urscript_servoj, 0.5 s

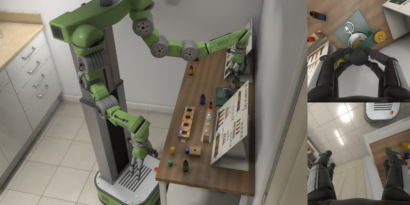R joints 20 -28 70 72 116 153 5, 414 -319 172, 0 0 -100, 0 100 0, 126, tips 18 -74 147, 18 74 147, -18 74 147, -18 -74 147. L joints 36 28 37 45 126 140 -14, 523 523 202, 0 0 -100, 24 97 0, 30, tips 19 23 146, 18 -23 146, -18 -22 146, -18 23 146. Torso joints 811. Base. Camera 1014 -1020 1350, -45 61 -66, 83 55 -6
servoj([0.3541, -0.4891, 1.2265, 1.2653, 2.0180, 2.6716, 0.0928]) # right
rq_move(0) # right
set_thumb([0.018, -0.074, 0.147]) # right
set_index([0.018, 0.074, 0.147]) # right
set_middle([-0.018, 0.074, 0.147]) # right
set_ring([-0.018, -0.074, 0.147]) # right
servoj([0.6356, 0.4859, 0.6375, 0.7826, 2.1992, 2.4462, -0.2487]) # left
rq_move(194) # left
set_thumb([0.019, 0.023, 0.146]) # left
set_index([0.018, -0.023, 0.146]) # left
set_middle([-0.018, -0.022, 0.146]) # left
set_ring([-0.018, 0.023, 0.146]) # left
set_torso([0.811])
set_base([0.000, 0.000, 0.0000])

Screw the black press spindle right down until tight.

servoj([0.3548, -0.4898, 1.2262, 1.2664, 2.0187, 2.6712, 0.0926]) # right
servoj([0.6366, 0.4379, 0.8113, 0.5989, 2.2742, 2.3375, -1.3487]) # left
rq_move(224) # left
set_thumb([0.018, 0.016, 0.143]) # left
set_index([0.018, -0.011, 0.142]) # left
set_middle([-0.018, -0.012, 0.142]) # left
set_ring([-0.018, 0.011, 0.142]) # left
set_base([0.000, 0.000, 0.0002])
